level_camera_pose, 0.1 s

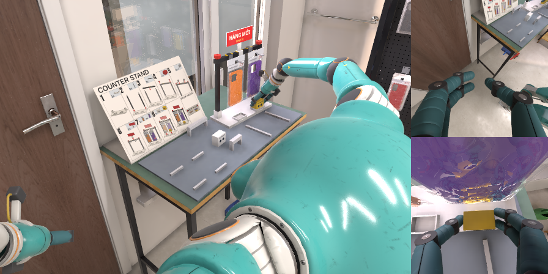R 218 655 1260, -37 84 40, 75 1 66, 50, tips 0 -35 145, 12 33 146, -12 33 146. L -304 468 378, -5 74 67, 100 0 8, 18, tips 0 18 145, 12 -17 147, -12 -16 147. Base. Camera 713, -2 55 83, 100 3 0
R555664565463584540575501566050t500500500i500500500m500500500 L424617345495574567600500508018t500500500i500500500m500500500 B500500500

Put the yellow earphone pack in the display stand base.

R555664565463584540575501566057t500497500i500503500m500503500 L424617345495574567600500508017i500501500
